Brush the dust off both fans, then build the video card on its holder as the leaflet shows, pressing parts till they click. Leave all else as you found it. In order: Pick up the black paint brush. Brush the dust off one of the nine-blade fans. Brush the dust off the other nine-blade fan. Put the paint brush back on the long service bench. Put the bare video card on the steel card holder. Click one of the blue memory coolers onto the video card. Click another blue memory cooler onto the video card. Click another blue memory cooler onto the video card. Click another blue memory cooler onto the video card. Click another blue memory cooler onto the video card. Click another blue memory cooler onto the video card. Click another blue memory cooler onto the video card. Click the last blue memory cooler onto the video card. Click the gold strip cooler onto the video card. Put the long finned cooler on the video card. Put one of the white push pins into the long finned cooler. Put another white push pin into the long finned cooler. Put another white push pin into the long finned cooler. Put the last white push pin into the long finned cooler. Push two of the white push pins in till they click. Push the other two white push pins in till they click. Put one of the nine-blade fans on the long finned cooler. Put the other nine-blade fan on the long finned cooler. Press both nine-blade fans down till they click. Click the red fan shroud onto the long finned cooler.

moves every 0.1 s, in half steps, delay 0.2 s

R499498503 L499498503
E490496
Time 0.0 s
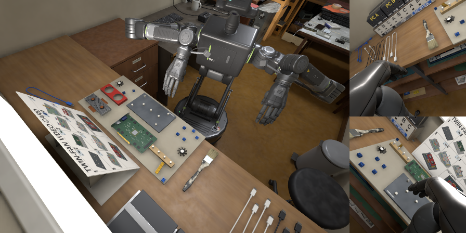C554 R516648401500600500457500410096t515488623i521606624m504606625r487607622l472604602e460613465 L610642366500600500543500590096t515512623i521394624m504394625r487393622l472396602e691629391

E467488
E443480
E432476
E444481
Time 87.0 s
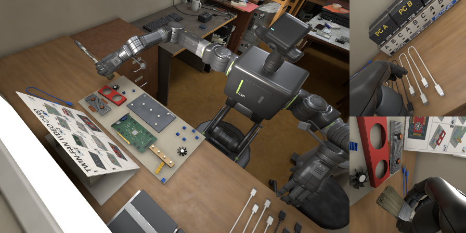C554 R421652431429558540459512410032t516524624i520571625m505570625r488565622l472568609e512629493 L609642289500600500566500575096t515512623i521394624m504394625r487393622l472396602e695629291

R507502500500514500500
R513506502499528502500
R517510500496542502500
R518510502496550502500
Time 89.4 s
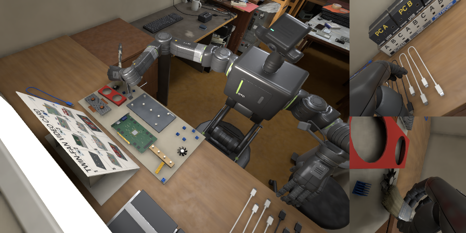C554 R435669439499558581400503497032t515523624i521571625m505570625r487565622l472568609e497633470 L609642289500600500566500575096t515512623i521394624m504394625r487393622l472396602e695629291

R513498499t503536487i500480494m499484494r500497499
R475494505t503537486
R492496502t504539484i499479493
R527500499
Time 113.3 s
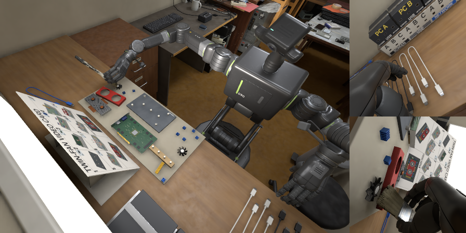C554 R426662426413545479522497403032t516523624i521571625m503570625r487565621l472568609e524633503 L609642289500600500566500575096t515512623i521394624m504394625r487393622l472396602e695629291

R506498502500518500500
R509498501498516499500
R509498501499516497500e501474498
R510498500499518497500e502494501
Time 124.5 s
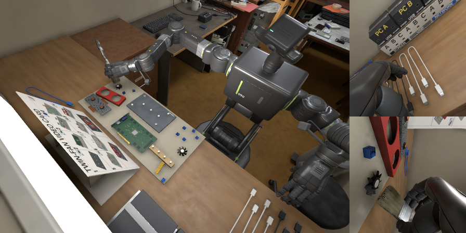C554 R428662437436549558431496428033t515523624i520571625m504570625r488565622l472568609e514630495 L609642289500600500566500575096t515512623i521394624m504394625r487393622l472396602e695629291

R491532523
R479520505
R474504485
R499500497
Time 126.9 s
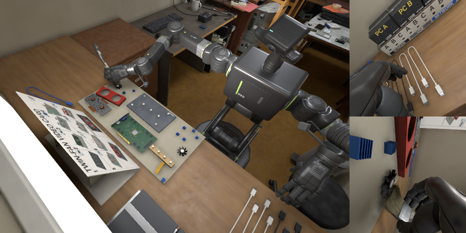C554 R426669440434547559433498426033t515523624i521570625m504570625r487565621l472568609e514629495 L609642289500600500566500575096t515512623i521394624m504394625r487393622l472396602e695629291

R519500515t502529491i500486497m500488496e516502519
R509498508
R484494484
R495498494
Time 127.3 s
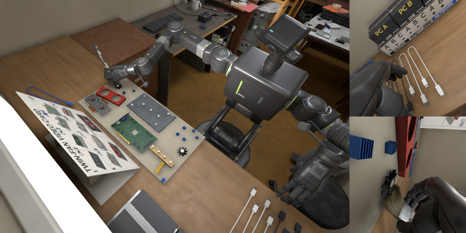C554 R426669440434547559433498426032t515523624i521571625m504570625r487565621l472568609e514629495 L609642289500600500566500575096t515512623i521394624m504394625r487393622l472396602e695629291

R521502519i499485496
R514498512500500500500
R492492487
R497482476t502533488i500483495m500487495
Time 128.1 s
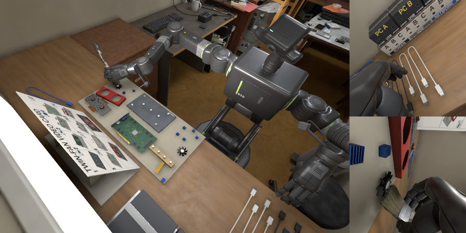C554 R426667438434547558433498426033t515523624i521571625m504570625r488565621l472568609e513630494 L609642289500600500566500575096t515512623i521394624m504394625r487393622l472396602e695629291

R499490456516534480500
R498496450516536480500t501531490i499484496
R500496461513530485500t502535487i499482495m501487495
R502496480507518490500t502534488i499483495
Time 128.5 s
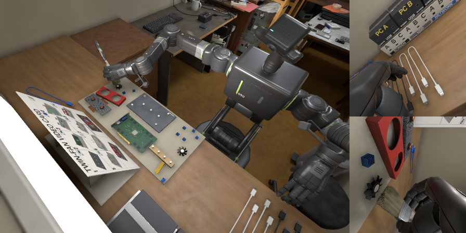C554 R429662433447548570423508436033t515523624i521571625m504570625r488565621l472568609e506631485 L609642289500600500566500575096t515512623i521394624m504394625r487393622l472396602e695629291

R505494493t501529491i500485496m501488496r500498500
hold
hold
R501498498502500501500
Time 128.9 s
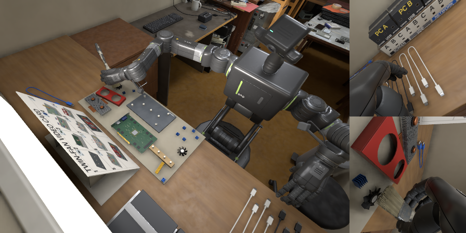C554 R429662428461548579416518448033t515523624i521571625m504570625r488565621l472568609e499632474 L609642289500600500566500575096t515512623i521394624m504394625r487393622l472396602e695629291

hold
R502498501
R501504503499500502500r500499500
R502516501498502503500
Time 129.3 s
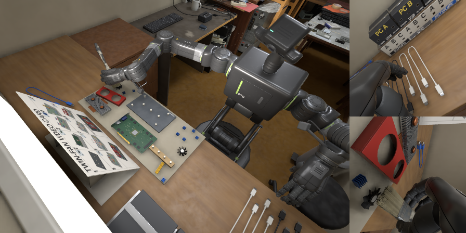C554 R429662428461547579416518448033t515523624i521571625m504570625r487565622l472568609e499632474 L609642289500600500566500575096t515512623i521394624m504394625r487393622l472396602e695629291

R502526508498504503500
R504530522
R495526521r500501500
R477516501
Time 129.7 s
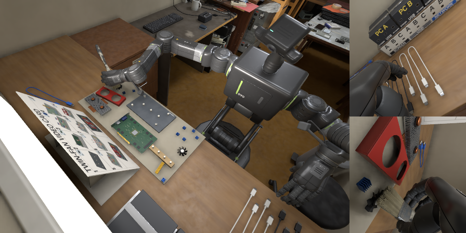C554 R429665428461547579415516449033t515523624i521571625m504570625r487565622l472568609e499633474 L609642289500600500566500575096t515512623i521394624m504394625r487393622l472396602e695629291

R483504493
R519496508r500498499
Rt504533489i499483496m500486495r500497499
R492496497i499483495
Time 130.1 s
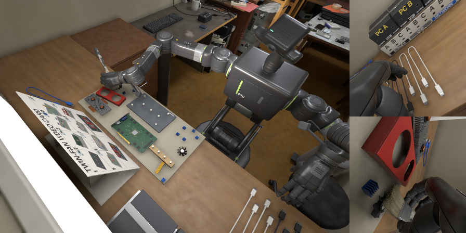C554 R426669430462548579415516450033t514523624i521571625m504570626r487566622l472568609e499634474 L609642289500600500566500575096t515512623i521394624m504394625r487393622l472396602e695629291

R481500489t504537486i499481494m500485494r501496499
R511498505r501497499
R523496513t504540483i500479493m501484493
R492496497
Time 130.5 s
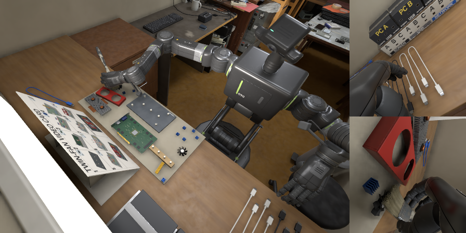C554 R427669430462548579415516450032t515523624i521571625m504570626r487565622l472568609e499634474 L609642289500600500566500575096t515512623i521394624m504394625r487393622l472396602e695629291

hold
R512498504
R524496511
R492496497e496494492
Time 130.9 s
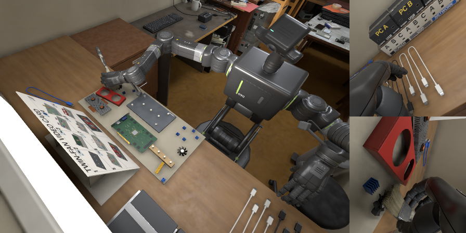C554 R426669430462548579415516450032t515523624i521570625m504570625r488565622l472568609e499634474 L609642289500600500566500575096t515512623i521394624m504394625r487393622l472396602e695629291

R480498491
R513496506
R524496511
R491498496
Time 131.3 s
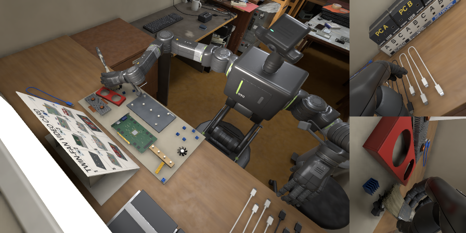C554 R426668430462548579415516450032t515523624i521571625m504570625r488565622l472568609e499633474 L609642289500600500566500575096t515512623i521394624m504394625r487393622l472396602e695629291

R481500489
R513498506
R524494511
R491496496
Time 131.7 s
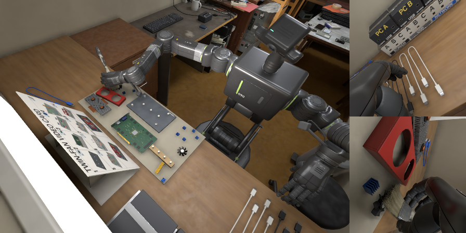C554 R426669430462548579415516450032t515523624i521571625m504570625r488565622l472568609e499633474 L609642289500600500566500575096t515512623i521394624m504394625r487393622l472396602e695629291

R481500489
R513498506
R523496513
R491496496
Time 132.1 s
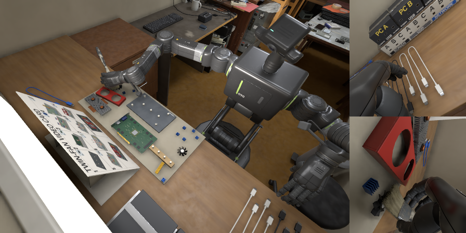C554 R426669430462548579415516450032t515523624i521571625m504570625r488565622l472568609e499633474 L609642289500600500566500575096t515512623i521394624m504394625r487393622l472396602e695629291

R481498489
R514498505
R527496514
R499496502
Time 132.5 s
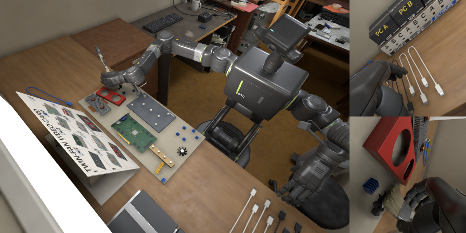C554 R427668430462548579415516450032t515523624i521571625m504570625r488565622l472568609e499633474 L610642289500600500566500575096t515512623i521394624m504394625r487393622l472396602e695629291

R483490483
R497478476
R516466484499502502500
R518462498498506503500
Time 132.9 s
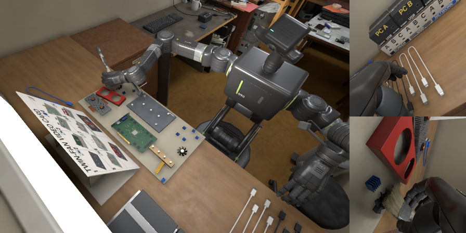C554 R428668431462548579415516450032t515523624i521571625m504570625r488565622l472568609e499633474 L610642289500600500566500575096t515512623i521394624m504394625r487393622l472396602e695629291

R515470513497516508500
R516484526495528511500
R522494532494538515500
R526498537494542520500e495498489
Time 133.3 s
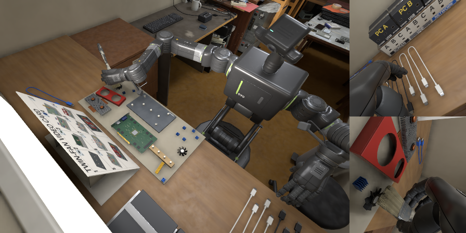C554 R430662429463548580413514452032t515523624i522571625m504570625r488565622l472568609e499633473 L609642289500600500566500575096t515512623i521394624m504394625r487393622l472396602e695629291

R523496533496540519500
R520496528499532516500
R515498517500522510500
hold
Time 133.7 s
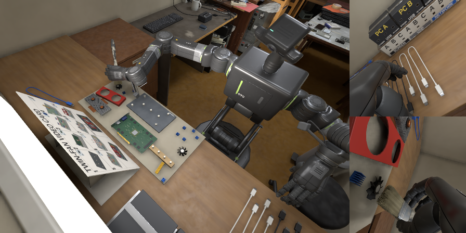C554 R435662436481548586402500478032t515523624i522571625m504570625r488565622l472568609e498633472 L609642289500600500566500575096t515512623i521394624m504394625r487393622l472396602e695629291

hold
hold
R502510501502500501500
R502522504504502501500
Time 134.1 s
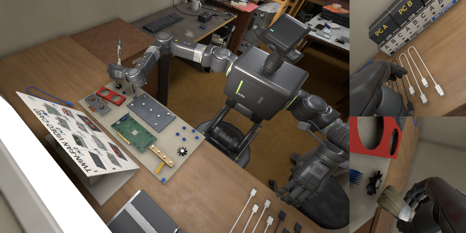C554 R437662438488547587401496488032t515523624i522571625m504570625r488565622l472568609e497633471 L609642289500600500566500575096t515512623i521394624m504394625r487393622l472396602e695629291

R507532515
R507530525
R488518521
R471504507
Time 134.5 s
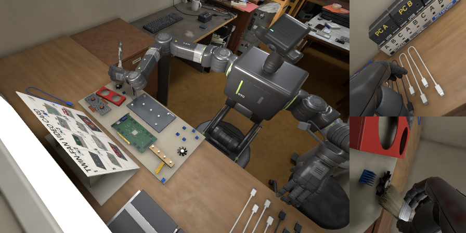C554 R437666439488546588401496489032t515523624i522571625m504570625r488565622l472568609e498634471 L609642289500600500566500575096t515512623i521394624m504394625r487393622l472396602e695629291

R498500499
R533500501
R515498503
R476494500
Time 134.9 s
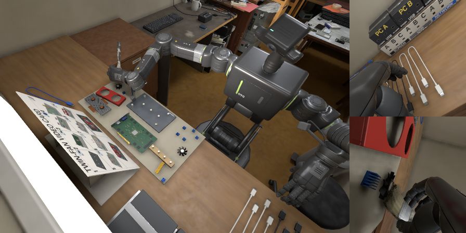C554 R434668441488546588401496489032t515523624i521571625m504570625r488565622l472568609e498635472 L609642289500600500566500575096t515512623i521394624m504394625r487393622l472396602e695629291

R490498500
R528500502
R513498502
R477494499
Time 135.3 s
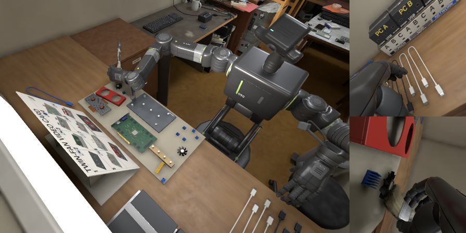C554 R435668442488546588401496489032t515523624i521571625m504570625r488565622l472568609e498635472 L609642289500600500566500575096t515512623i521394624m504394625r487393622l472396602e695629291

R491498499
R528500502
R512498504
R476494500
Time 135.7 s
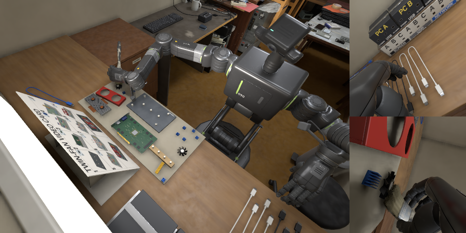C554 R436669441488546588401496489032t515523624i521571625m504570625r488565622l472568609e498635472 L609642289500600500566500575096t515512623i521394624m504394625r487393622l472396602e695629291

R491496499
R528500502
R512498504
R476494500
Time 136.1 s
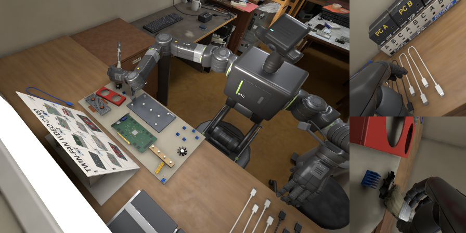C554 R436668441488546588401496489032t515523624i521571625m504570625r488565622l472568609e498635472 L609642289500600500566500575096t515512623i521394624m504394625r487393622l472396602e695629291

R491496499
R528502502
R512498504e501492503
R476494500
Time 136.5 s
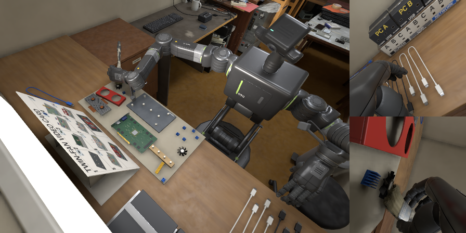C554 R435668442488546588401496489032t515523624i521571625m504570625r488565622l472568609e498635472 L609642289500600500566500575096t515512623i521394624m504394625r487393622l472396602e695629291

R491496499
R529502500
R513498502
R476492500
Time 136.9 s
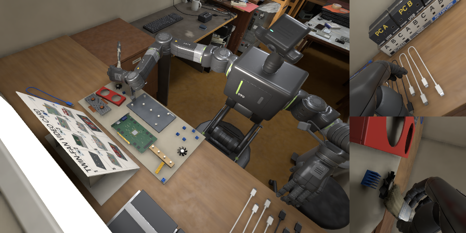C554 R436669442488546588401496489032t515523624i521571625m504570625r488565622l472568609e498634472 L609642289500600500566500575096t515512623i521394624m504394625r487393622l472396602e695629291

R490496500
R528502502
R519500504
R485492497
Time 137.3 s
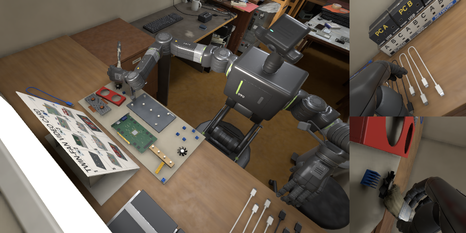C554 R436668442488546588401496489032t515523624i521571625m504570625r488565622l472568609e498634472 L609642289500600500566500575096t515512623i521394624m504394625r487393622l472396602e695629291

R483480486
R504472476
R512466479501502498500
R501466484501508496500
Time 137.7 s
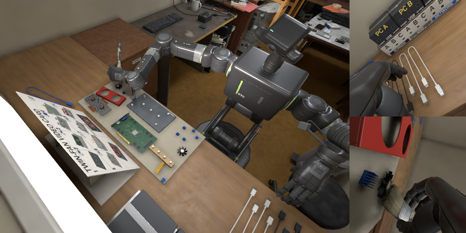C554 R435667440488546588401496489032t515523624i522571625m504570625r488565622l472568609e498634471 L609642289500600500566500575096t515512623i521394624m504394625r487393622l472396602e695629291

R483476479499522484500
R471490468498534474500e466478401
R471498465499536473500e469466394
R477492474499530480500e479468410
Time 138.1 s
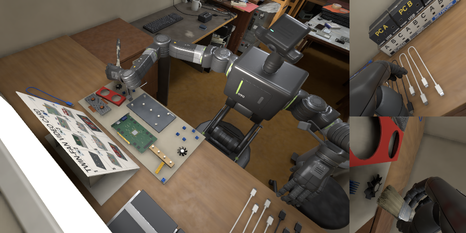C554 R434662436500547588400503499032t515523624i522571625m504570625r488565622l472568609e495634465 L609642289500600500566500575096t515512623i521394624m504394625r487393622l472396602e695629291

R489494488500516490500e491486450
hold
hold
R502498501
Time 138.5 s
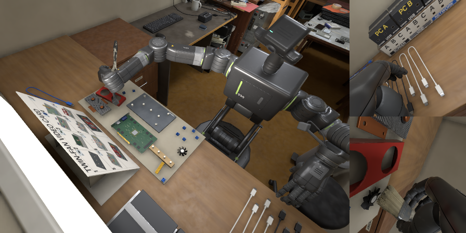C554 R431661431522545587403516516032t515523624i522571625m504570625r488565622l472568609e491629448 L609642289500600500566500575096t515512623i521394624m504394625r487393622l472396602e695629291

hold
hold
R503510499
R503522502
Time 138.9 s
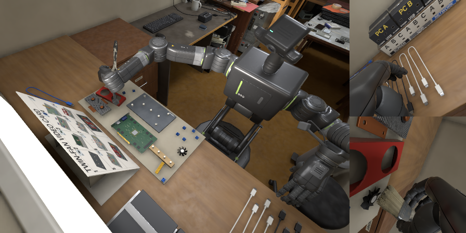C554 R431662431521545587402515516032t515523624i522571625m504570625r488565622l472568609e491629448 L609642289500600500566500575096t515512623i521394624m504394625r487393622l472396602e695629291

R512530511
R518528520t505540483r500496499
R498520520
R475510515
